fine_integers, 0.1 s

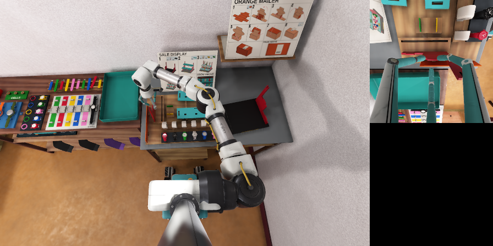R 558 206 155, 0 0 -100, -88 48 0, 38, tips 0 -25 199, 22 12 200, -22 13 199. Base. Camera 37 -3 1153, 36 -1 -93, -2 -100 0
55834,20555,15481,-16071,26986,-47,3757,0,-2543,19946,2167,1235,19965,-2176,1268,19934,0,0,0

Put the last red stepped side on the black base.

55857,20487,15086,-16071,26988,-56,3771,0,-2567,19943,2178,1235,19959,-2186,1268,19928,2,-15,0
